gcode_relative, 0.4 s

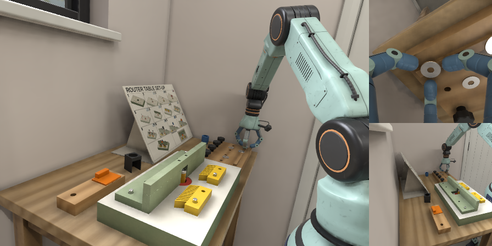R 174 -507 7, 0 0 -100, 91 41 0, 33, tips 0 -25 133, 21 12 132, -21 12 133. Base. Camera 167 481 312, 29 -93 -23, -94 -32 10

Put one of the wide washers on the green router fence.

G91 G1 X0.0 Y0.0 Z0.0 A0.0 B0.0 C0.0 S22.4
M100 (thumb) 0.0 6.5 -0.2
M100 (index) -5.7 -2.4 0.2
M100 (middle) 5.9 -4.2 -0.3
